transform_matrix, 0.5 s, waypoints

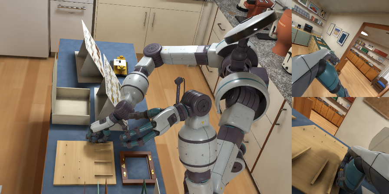R 665 121 12, 8 3 -100, 96 27 9, 1, tips 24 42 132, 27 72 135, 9 54 89. L 470 636 609, 90 3 -44, -2 -99 -11, 119, tips 21 14 152, 30 -130 154, 6 -130 154. Base. Camera 417 1549 1396, 1 -81 -58, -98 -12 15
right matrix: -0.275 0.958 0.082 0.665 0.962 0.273 0.026 0.121 0.003 0.086 -0.996 0.012; gripper: 0.001; thumb: 0.024 0.042 0.132; index: 0.027 0.072 0.135; middle: 0.009 0.054 0.089
left matrix: 0.439 -0.019 0.898 0.470 -0.109 -0.994 0.032 0.636 0.892 -0.112 -0.438 0.609; gripper: 0.119; thumb: 0.021 0.014 0.152; index: 0.030 -0.130 0.154; middle: 0.006 -0.130 0.154
base: 0.000 0.000 0.000

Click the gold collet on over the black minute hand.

right matrix: -0.264 0.960 0.090 0.664 0.964 0.263 0.023 0.120 -0.002 0.093 -0.996 0.012; gripper: 0.004; thumb: 0.024 0.040 0.133; index: 0.027 0.074 0.135; middle: 0.008 0.054 0.091
left matrix: 0.438 -0.016 0.899 0.470 -0.109 -0.993 0.036 0.636 0.893 -0.114 -0.436 0.609
base: 0.000 0.001 0.000
